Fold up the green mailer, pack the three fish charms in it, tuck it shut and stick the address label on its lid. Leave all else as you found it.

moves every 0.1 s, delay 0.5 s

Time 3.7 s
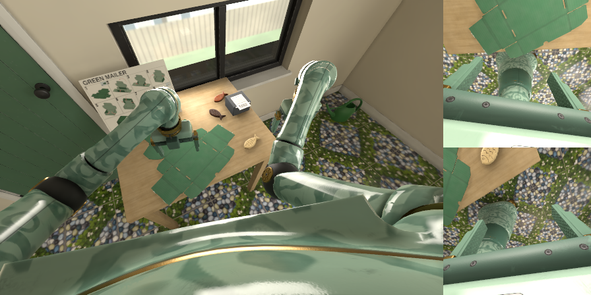C559 R561627347499600499598501518110e536599286 L463628324500600501598500518110e414591273 E490558

hold
R501499500
R504496501501498497500
R509490503502494492500e499500500
R515483505504490487500e498499500 L500499499
R520475508505486482500e498499500
R524466511507484476500e498499500
R527455515508482472500e498499500
R526443518510480468500e498499500
R523431520511480464500e498500500
R517420520513481461500e497500499
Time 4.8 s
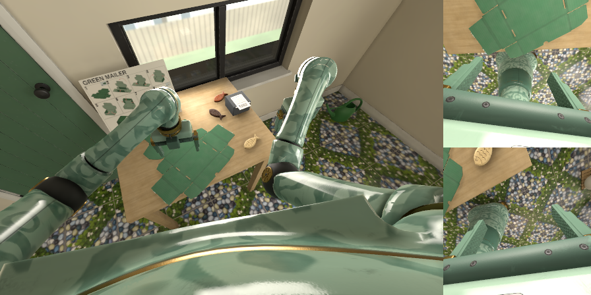C559 R565623348510599503596490526110e536599286 L463628324500600501598500518110e414591273 E490558

R509410517514481460500e498500499
R501407513515482461500e499501498
R495408508516483463500e499502498
R492416503516484467500e501503497
R491424497516485470500e502504496
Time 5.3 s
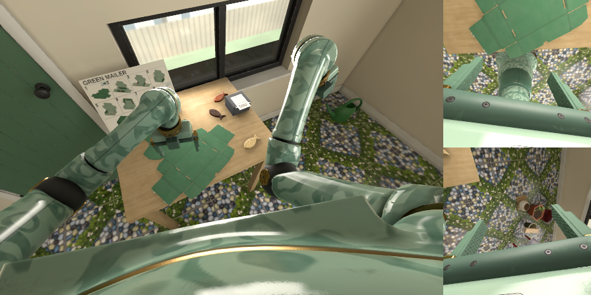C559 R577601356549583526569445548110e535598287 L463628324500600501598500518110e414591273 E490558

R490431491516487473500e503504495
R490439486516490477500e503504496
R489447483515493480500e503503497
R490458482513495484500e502503497
R493469485510497488500e502502498
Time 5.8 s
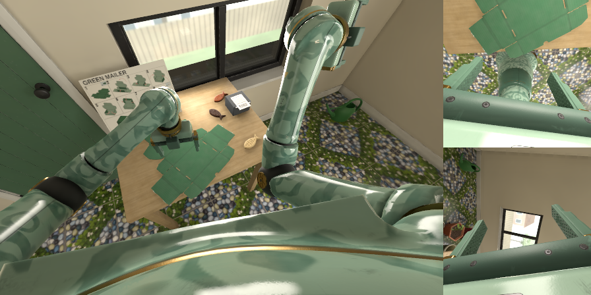C559 R578550364573520566493407536110e533597287 L463628323500600501598500518110e414591273 E490558

R496482490506499493500e502502499
R498492495503500497500e502501499
Re501501499
hold
hold
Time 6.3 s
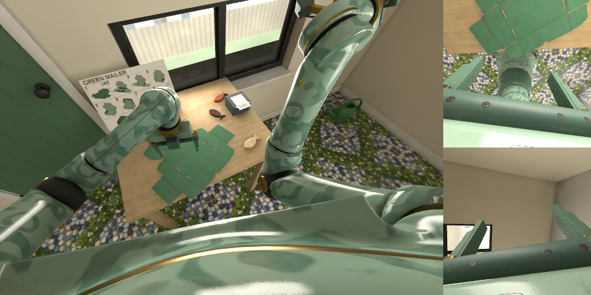C559 R573519357559474576453412507110e534598285 L463628324500600501598500518110e414591273 E490558

hold
R500498500500500499500
R499495499501500496500
R497489498503501491500e508503501
R495482497504503485500e513504501
R490477495505504479500e520505502
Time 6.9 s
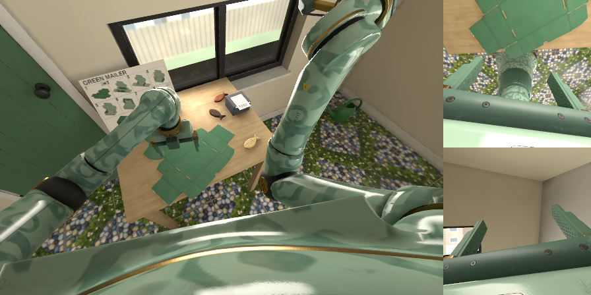C559 R572514354557466575447415501110e534599285 L463628324500600501598500518110e414591273 E490558

R483473494507504474500e527506502
R476471493509504469500e533506502
R467471491510504464500e539505502
R457476489511504460500e543504501
R448485489513503457500e547502500
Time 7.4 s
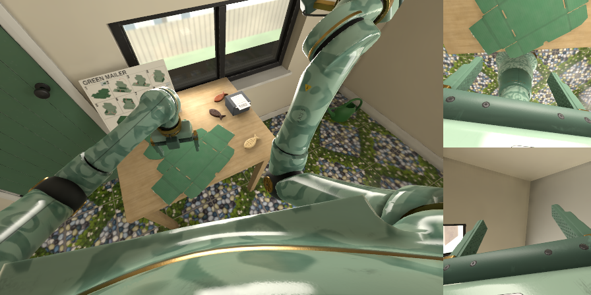C559 R570508354552453572433425499110e538600286 L463628324500600501598500518110e414591273 E490558

R439497489513501454500e551499498
R433513489513498453500
R432531488512494453500
R436549487511490453500e555489492
R445563484509487454500e554485491
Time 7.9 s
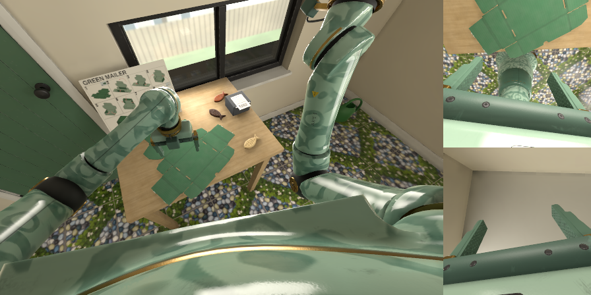C559 R553494349515419557402480497110e555602287 L463628323500600501598500518110e414591273 E490558

R457571479509485457500e552481491
R471577476508483460500e549477490
R485577472507482463500e545475490
R498574470505482467500e541474490
R508568471504482471500e535474491
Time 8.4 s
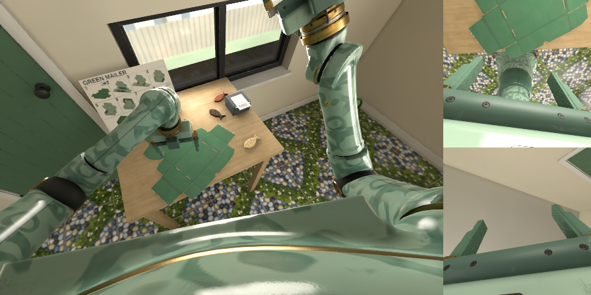C559 R519509343441427535421561493110e582600285 L463628324500600501598500518110e414591273 E490558

R516559471503483475500e530474492
R520550473502484479500e526475493
R521540476502486483500e520478495
R520531480501488487500e515482496
R517522485500491491500
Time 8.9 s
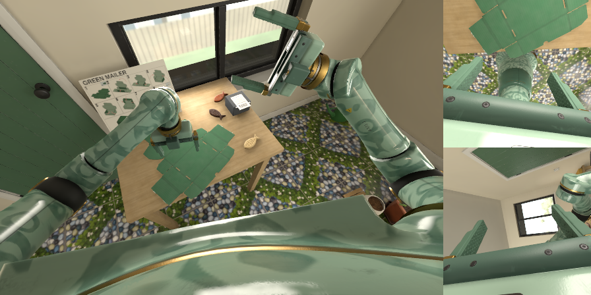C559 R509548329402479503479597488110e606589279 L463628324500600501598500518110e414591273 E490558

R512514489500494494500
R506507494500496496500
hold
hold
hold
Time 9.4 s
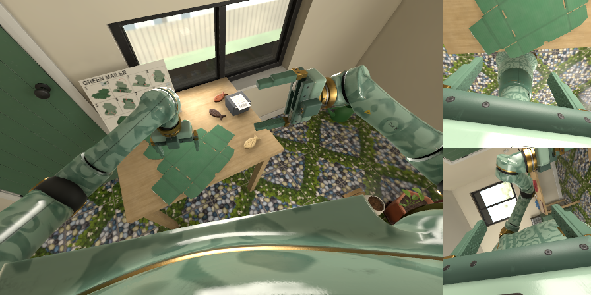C559 R519571316403511477513599491110e618578275 L463628324500600501598500518110e414591273 E490558

hold
hold
hold
R500500499501499500500
R499502497504497499500
R498505495509493497500
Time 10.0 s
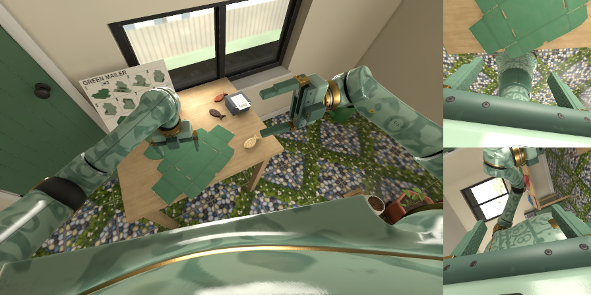C559 R522574314405515473518598492110e620575274 L463628324500600501598500518110e414591273 E490558

R497508493514488494500
R498512493519484491500
R500516495523481489500
R503519499526478487500e487490529
R507520505529476484500e485485533
R511519513531475482500e483482534
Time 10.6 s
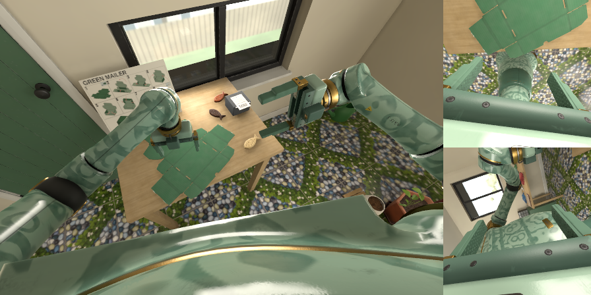C559 R521575313408521468521598503110e619575276 L463628324500600501598500518110e414591273 E490558

R516515523532474480500e482479533
R520509531531475478500e483475531
R522503537531477477500e484472528
R522496539528480478500
R521489539525483480500
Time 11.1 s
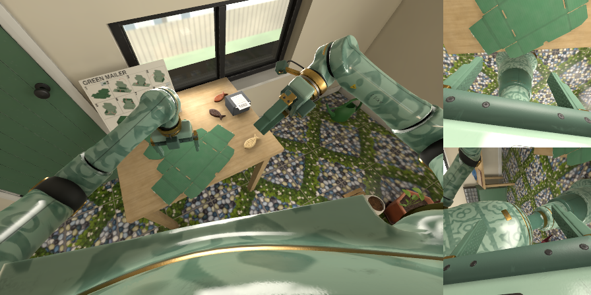C559 R522585313433559454530577556110e613571290 L463628324500600501598500518110e414591273 E490558

R519486535521487482500
R515486527516490486500
R510488518511493491500
R504493509506497495500
hold
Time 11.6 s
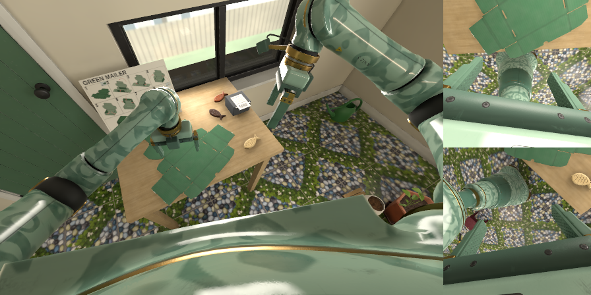C559 R533587331480596480516524596110e604559305 L463628324500600501598500518110e414591273 E490558

hold
R500500499
hold
hold
hold
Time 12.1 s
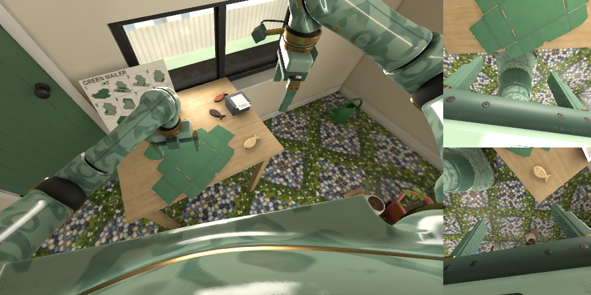C559 R539582342500600500504500600110e600550310 L463628324500600501598500518110e414591273 E490558

R500499499
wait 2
R500500499
hold
L499498500500501500500
L493489499500512500500
L485479497500524500500
L479474496500530500500e473479505
L478473497500531500500e471474506
L479472497500531500500e473473505
L480472497499532500500e475474503
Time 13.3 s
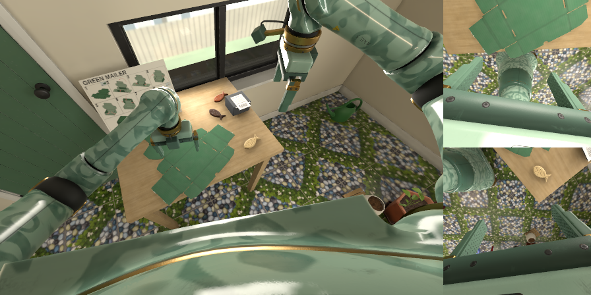C559 R539582342500600500505500600110e600550310 L463628324500600501598500517110e414590273 E490558

L479472497499532500500e477474502
L479473496500531500500e480477499
L479473496500531500500e480476498
L480473497500531500500e480474498
L480472497499532500500e482474498
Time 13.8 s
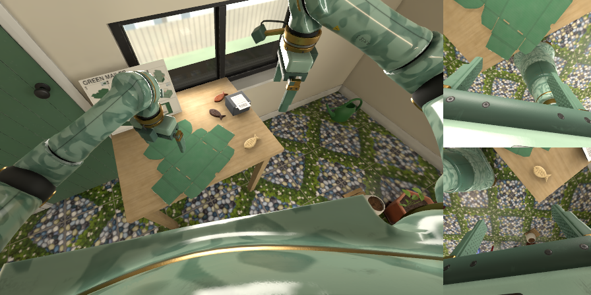C559 R539582342500600500505500600110e600550310 L454614322500600501594500466110e401580275 E490558

L479472497499532500500e483475496
L479473497500531500500e482472494
L480473496500531500500e483472493
L480473496500531500500e486474493
L481474497500530500500e487476492
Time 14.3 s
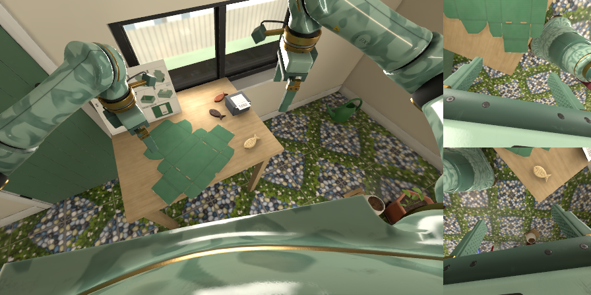C559 R539582342500600500505500600110e600550310 L442600320501600501559500420110e390567275 E490558

L487483498500520501500
L495493499
L499499500500501500500
L500500500
hold
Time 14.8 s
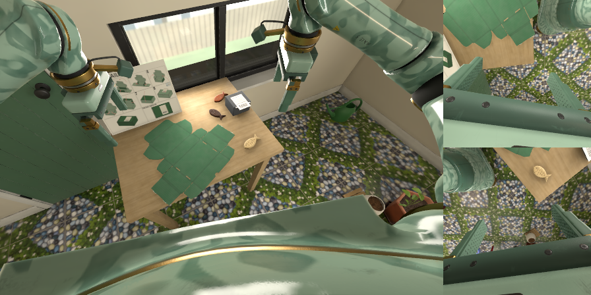C559 R539582342500600500505500600110e600550310 L431585319501600500505500400110e381553271 E490558

hold
B500496504
B501489513
B501481524
B502473533
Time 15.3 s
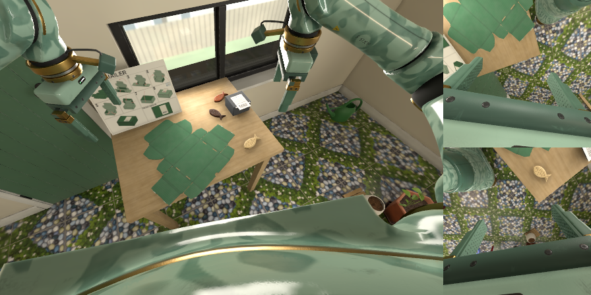C559 R539582342500600500505500600110e600550310 L428581318500600500487500401110e379549270 E490558

B503466542
B504459550
B504454556
B505450562
B505447565
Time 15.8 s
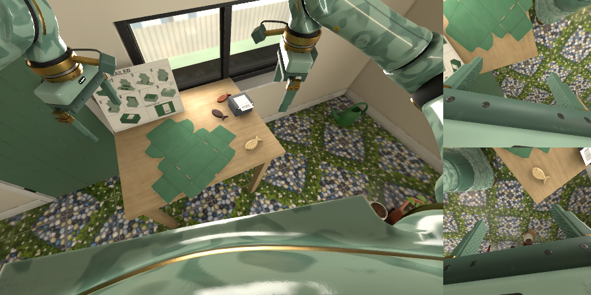C559 R539582342500600500505500600110e600550309 L428581318501600500487500401110e378549271 E490558

B506445568
B506444568
B506445567
B505447565
B505450561
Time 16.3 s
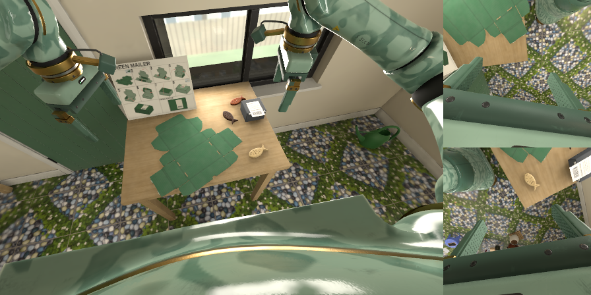C559 R539582342500600500505500600110e599550307 L428581318500600500487500401110e377549272 E490558

B504456555
B504461548
B503468539
B502475530
B501483521
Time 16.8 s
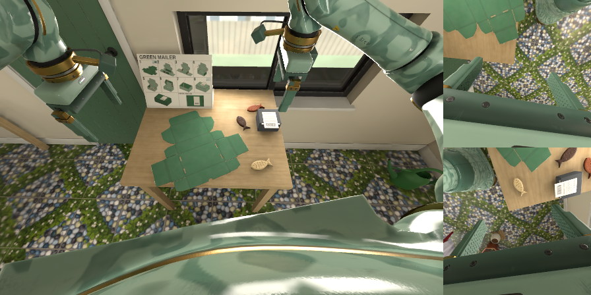C559 R539582342500600500505500600110e599550307 L428581318500600500487500401110e377549272 E490558

B500491511
hold
hold
hold
hold
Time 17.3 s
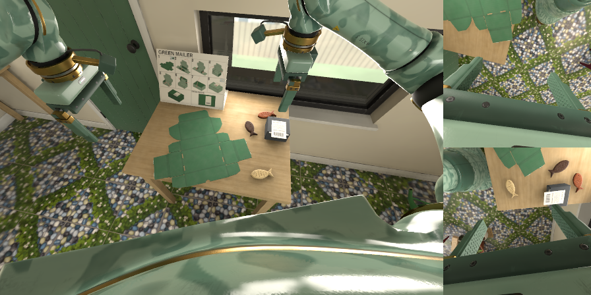C559 R538582342500600500505500600110e599550309 L428581318500600500487500401110e378549270 E490558

hold
hold
hold
hold
R500501500 L500501500
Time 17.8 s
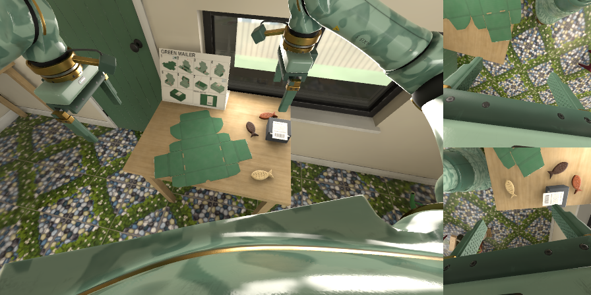C559 R539582342500600500505500600110e600550310 L428581318500600500487500401110e379549270 E490558

R500504500e502498500 L500504500e498498499
R500508499e504497500 L500508499e497498499
R500512499e505501500 L500512499e496503499
R500516500e504507501 L500516500e497508500
R501521500e504511501 L500520500e497512500
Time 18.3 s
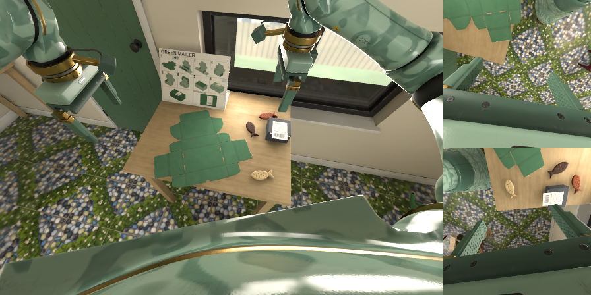C559 R539582342500600500505500600110e600550310 L428581318500600500487500401110e379549270 E490558

R500524500e503514501 L500524500e497515500
R500527500e503517501 L501527500e497518500
R500525500e502518501 L500525499e498519501
R500521500e502517501 L500521499e498517501
R500518499e502515502 L500518500e498516501
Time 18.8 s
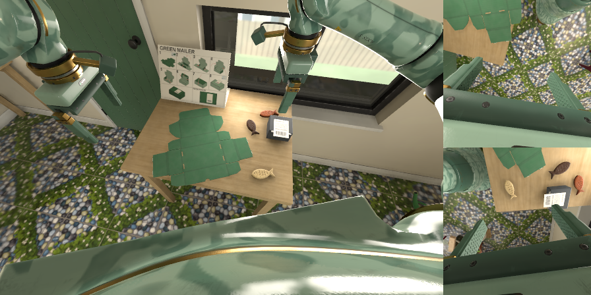C559 R539582341500600500505500600110e602544310 L428581318500600500487500401110e377544269 E490558

R500521499e502517502 L500521500e498518502
R500522499e502519502 L500522500e498519502
R500522500e501519502 L500522500e498519502
R500520500e501518502 L500520499e498518502
R500519499e501517503 L500519499e498517502
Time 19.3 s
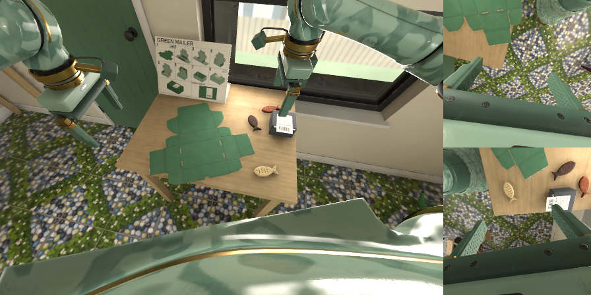C559 R539584339500600500505500600110e603542308 L428583316500600500487500401110e376542267 E490558

R500521499499500500500e502518503 L500521499e498518503
R500522500e502520503 L500523500e498520503
R500523500e502520503 L500523500e498520503
R500523500e502520503 L500522500e498520503
R500521499e502519503 L500520499e498519503
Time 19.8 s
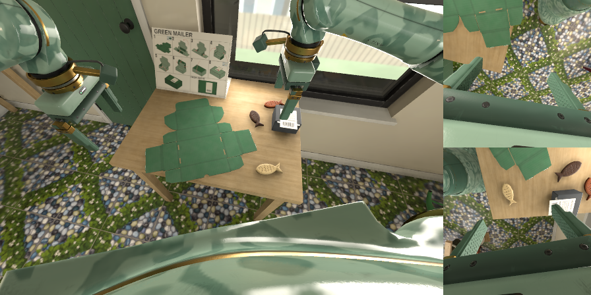C559 R539584337500600500504500600110e605540307 L429583313500600500487500401110e376540266 E490558

R500520500e502519503 L500521499499500500500e498519503
R500519500e502518503 L500520500e498518503
R500518500e502517503 L500518500e498517503
R500518499e502517503 L500517499e497517503
R500519499e502518504 L500518499e497518503
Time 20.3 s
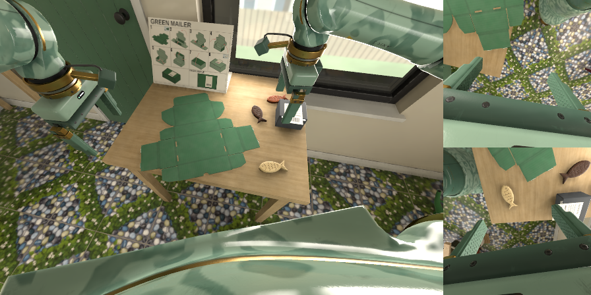C559 R540584333500600499504501600110e606538305 L429583310500600500487500401110e375538263 E490558

R500520499e502519504 L500521500e497519503
R500519500e502518504 L500520500e497518503
R500519500e502518504 L500519500e497518503
R500520499e502518504 L501519499e497518503
R500518499e502517504 L501518499e497517503
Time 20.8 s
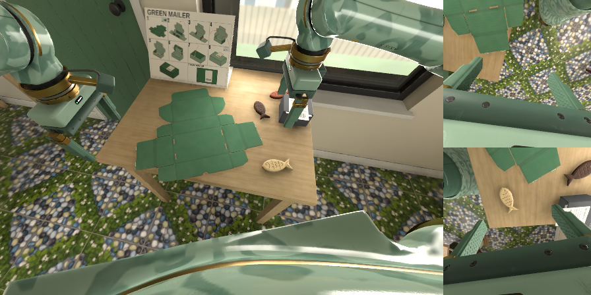C559 R541584330500600499504501600110e608538304 L430583307500600499487499401110e374538262 E490558

R501518499e502517504 L500518499e497517503
R500518499e502516504 L500518499e496516503
R500515500e502514504 L500515500e497515503
R500511499e502512504 L500511499501500500500e497512503
R500506499501500500500 L500506499
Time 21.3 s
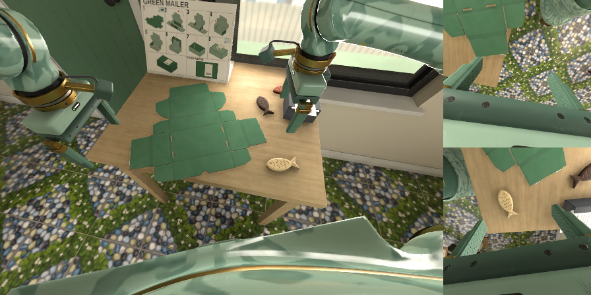C559 R541584326500600499505501600110e609536301 L431583302500600499487499401110e374536259 E490558

hold
hold
hold
hold
hold
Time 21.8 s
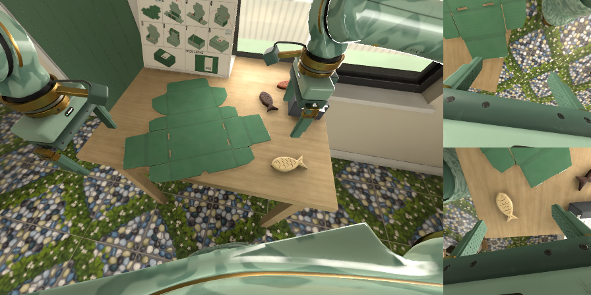C559 R542581321500600499505501600110e611533299 L432581297500600500487500401110e373534256 E490558

E501499
E512486
E529465
E542449
E539452
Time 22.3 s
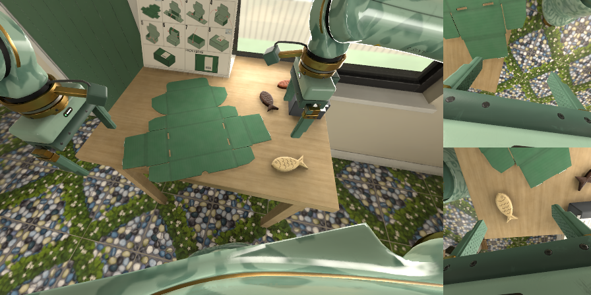C559 R542581321500600500505500600110e611534299 L432581297500600500487500401110e373534256 E490558

hold
hold
hold
hold
hold
hold
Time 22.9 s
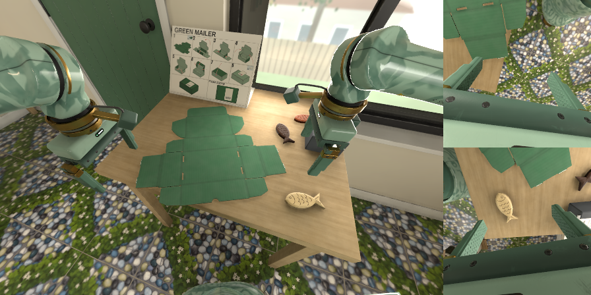C549 R554585312500600500518500598110e619537281 L441584304500600500473500404110e377538271 E498549

hold
R482510495500498500460 L514511509499511499460
R464520491500496500460 L527522519497522498460
R457524491500494500460 L532528524496527497460
R457523490500494500460 L532528524497527497482
R456523488500495501460 L532527523498527497500
R456523489500495501470 L532527523498527497500
